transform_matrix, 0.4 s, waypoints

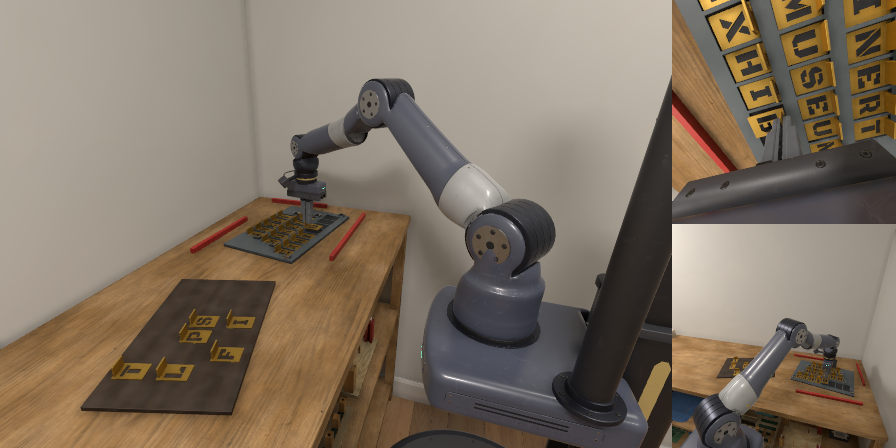R 577 -335 42, -1 0 -100, 99 -14 -1, 2. Base. Camera 162 636 468, 29 -88 -39, -95 -32 1
matrix: 0.139 0.990 -0.007 0.577 0.990 -0.139 0.003 -0.335 0.002 -0.007 -1.000 0.042; gripper: 0.002
base: 0.000 0.000 0.000

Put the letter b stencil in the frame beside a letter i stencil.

matrix: 0.139 0.990 -0.008 0.577 0.990 -0.139 0.004 -0.335 0.002 -0.008 -1.000 0.026; gripper: 0.000
